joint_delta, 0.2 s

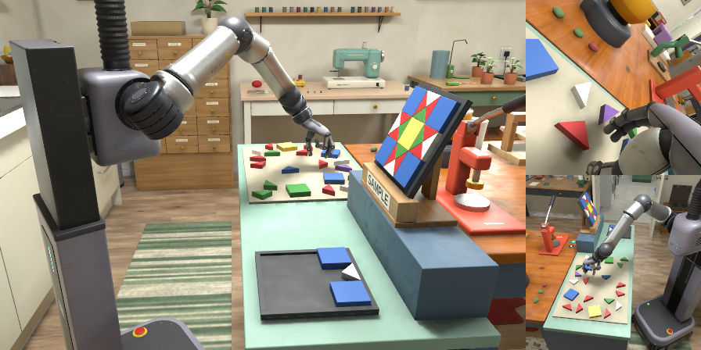R joints 127 -9 10 80 -56 -43 102, 603 -130 863, -2 1 -100, 67 -75 -2, 35, tips 13 16 105, 20 63 106, 5 63 105, -8 34 55. Torso joints 701. Base. Camera -267 -1042 1269, 55 76 -36, 81 -59 0

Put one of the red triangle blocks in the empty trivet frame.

R438503498431463537456501t500500500i500500500m500500500r500500499 B500500500
